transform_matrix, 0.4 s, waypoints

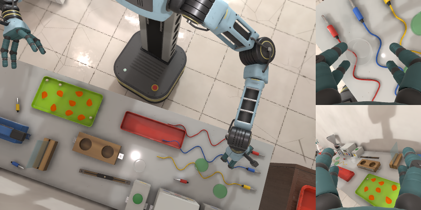R 479 -201 298, 64 77 -7, 71 -62 -33, 112, tips 19 -66 131, 19 66 131, -19 66 131, -19 -66 131. L 357 649 68, 12 34 -93, 94 -33 0, 70, tips 19 43 131, 19 -43 131, -19 -43 131, -19 43 131. Base. Camera 531 361 1136, -17 -9 -98, -52 85 1
right matrix: 0.301 0.711 0.635 0.479 -0.160 -0.619 0.769 -0.201 0.940 -0.333 -0.072 0.298; gripper: 0.112; thumb: 0.019 -0.066 0.131; index: 0.019 0.066 0.131; middle: -0.019 0.066 0.131; ring: -0.019 -0.066 0.131
left matrix: 0.310 0.943 0.120 0.357 0.878 -0.332 0.344 0.649 0.364 -0.002 -0.931 0.068; gripper: 0.070; thumb: 0.019 0.043 0.131; index: 0.019 -0.043 0.131; middle: -0.019 -0.043 0.131; ring: -0.019 0.043 0.131
base: 0.000 0.000 0.000

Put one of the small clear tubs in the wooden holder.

right matrix: 0.299 0.712 0.635 0.479 -0.161 -0.618 0.769 -0.201 0.941 -0.332 -0.070 0.298
left matrix: 0.323 0.937 0.132 0.369 0.872 -0.349 0.342 0.648 0.367 0.005 -0.930 0.065
